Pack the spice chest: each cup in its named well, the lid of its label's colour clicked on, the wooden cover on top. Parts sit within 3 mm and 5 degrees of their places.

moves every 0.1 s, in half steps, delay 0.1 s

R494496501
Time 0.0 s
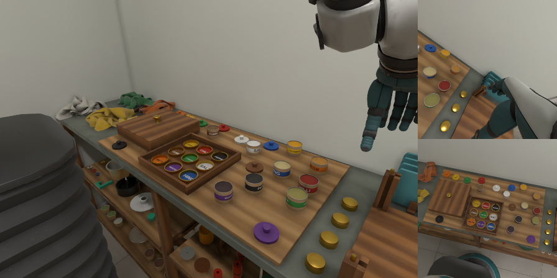C527 R572544343500600500572500570096t515488623i521606624m504606625r487607622l472604602e499451286

hold
Ri501500500r500489501l500498501
R495498499i502500500m501500500r500458494l502476507
Ri502500500m502500500r502437467l506446496
Rm502500500r503449447l507439468
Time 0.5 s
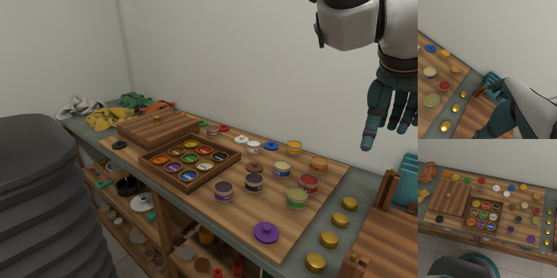C527 R572544343500600500572500570096t515488623i523605624m505606625r488550603l476563606e499451286

Rr502476456l505461455
Rr501496479l501489465
Rl500501484
Rr500500498l500501494
Rr500501496l501500497 B499500504
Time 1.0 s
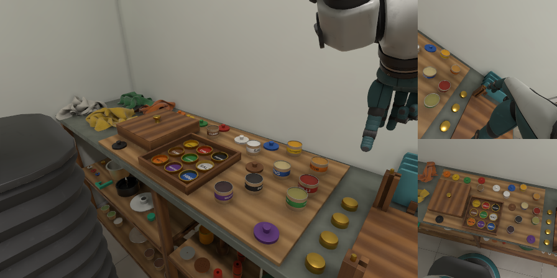C527 R572544343500600500572500570096t515488623i523606624m506606625r490539569l478539561e499451286

B495499514
Rr500500498 B489497527
Rr500500499 B484496540
B480495552
B477494562
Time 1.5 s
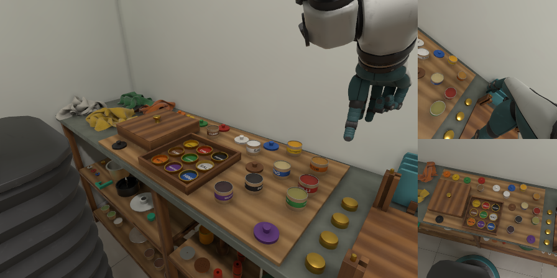C527 R566544358500600500563500578096t515488623i523606624m506606625r490540566l479539560e501451293

B475493568
B473493572
B472493574
B473493572
B474493569
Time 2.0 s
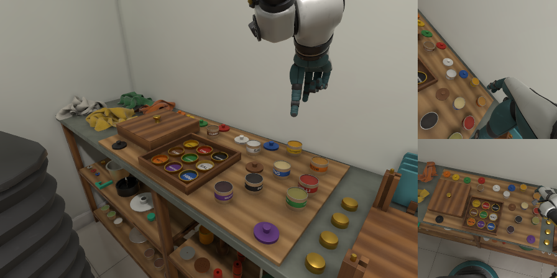C527 R547544391500600500539500592096t515488623i523606624m506606625r490540566l479539560e502451311

B477493561
B481494552
B485496541
B489498529
B494499516
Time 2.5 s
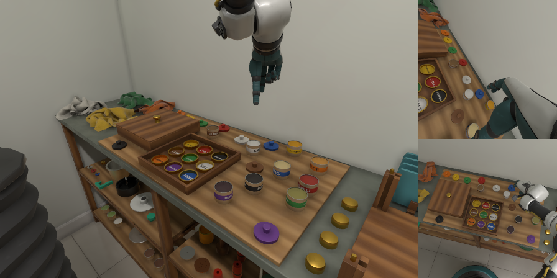C527 R530544408500600500522500598096t515488623i523606624m506606625r490540566l479539560e500451322

hold
hold
hold
hold
hold
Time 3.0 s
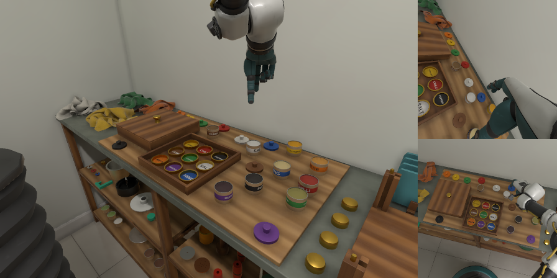C527 R528544410500600500521500598096t515488623i523606624m506606625r490540566l479539560e500451322

hold
R495496496
R500494496
R509488492502500496500
R521482488504502495500
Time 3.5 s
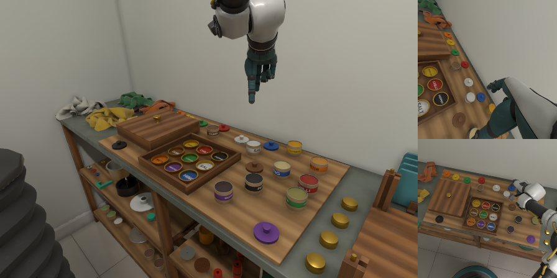C527 R530543409501600501521499598096t515488623i523606624m506606625r490540566l479539560e500452321

R530476485504502495500
R540472481505502493500
R549468476506504490500
R555468468506504490500
R562468464506504490500
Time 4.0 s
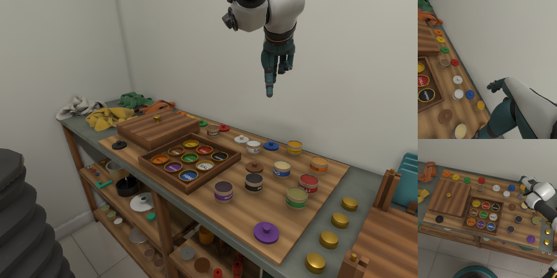C527 R543537404508600505524493597096t515488623i523606624m506606625r490540566l479539560e505456310

R565472460506506490500
R568478454506506490500
R568486449505508493500
R566494446505508493500
R561504446502508492500
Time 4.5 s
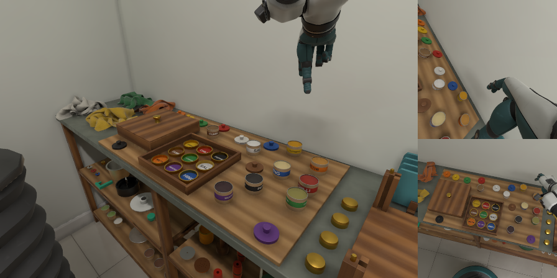C527 R564533391516598510529486595096t515488623i523606624m506606625r490540566l479539560e510470295

R553516448501506495500
R545528451501506497500
R535540457499506498500e503596482
R525550467498504501500e497590490
R514556476497502502500
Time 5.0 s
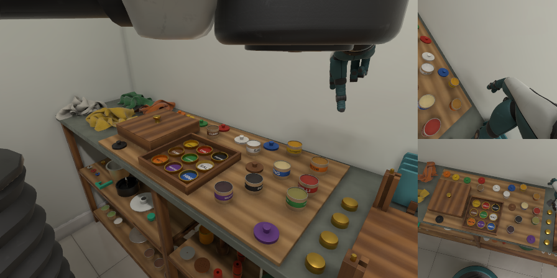C527 R574541381518598509533485593096t515488623i523606624m506606625r490540566l479539560e511493288

R499566487496500505500
R488564500494498506500
R477566513495496507500
R467564523495494507500
R461558532495492507500
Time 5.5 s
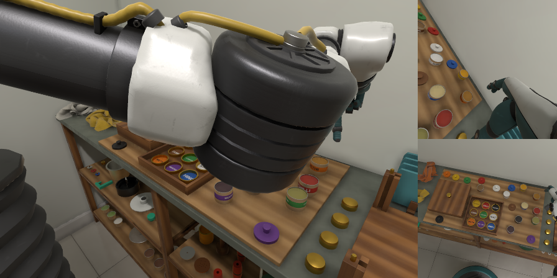C527 R571560382511599505532492595096t515488623i523606624m506606625r490540566l479539560e507516295

R455552538495490507500
R452544541496488509500
R452538544495488507500
R453530543495488507500
R453524539497490506500
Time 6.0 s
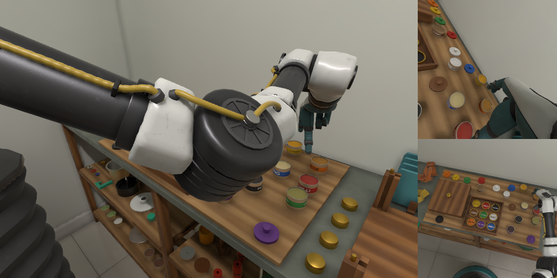C527 R560572393503600501522498598096t515488623i523606624m506606625r490540566l479539560e500530309

R457516534498490504500
R465510527498492504500
R474506519499494503500
R482502513
R490498506500498500500
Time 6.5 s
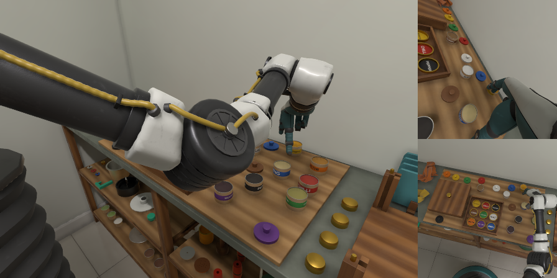C527 R552576400500600500516500599096t515488623i523606624m506606625r490540566l479539560e496533316

hold
hold
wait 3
R495492496
hold
hold
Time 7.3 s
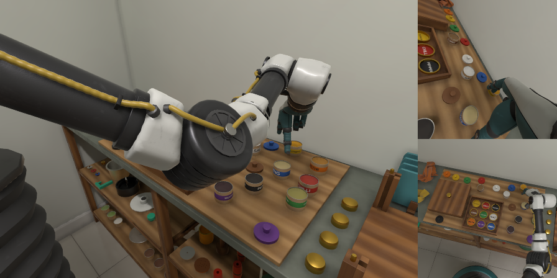C527 R551576400500600500515500599096t515488623i523606624m506606625r490540566l479539560e496533316

hold
R499514498t500506501i500491501m500493500
R500534500t500512501i500485501m500488500
R500552500t500513501i501486501m500488500
R502558499500500500500t500512500i501496500m500488500
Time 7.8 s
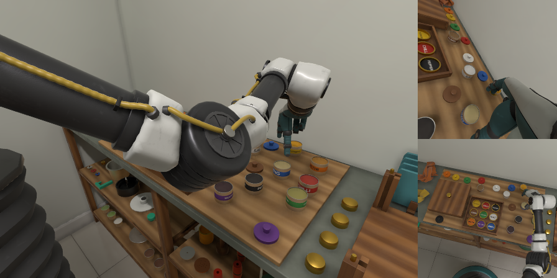C527 R552583400500600500515500599080t515499624i523592626m506596625r490540566l479539560e494535318

R499548498t500505500i500496500m500495500
R497532499t500504500m500495500
R496514498t500507500i500496500l500500499
Rt500501500i500501500m501500500
Ri500500499m500499500
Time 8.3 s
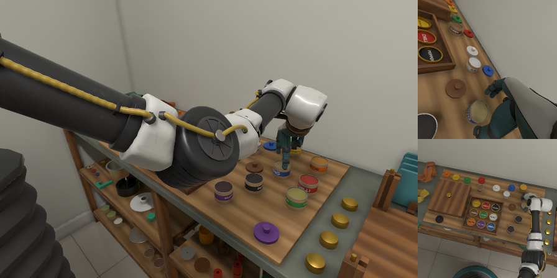C527 R552591400500600500515500599066t515507624i524588626m506589625r490540566l479539559e492537321

Rt500498500i500500499
R500496496i500499500m500499500
R507496484
R517494469500502500500
R529494451500506500500
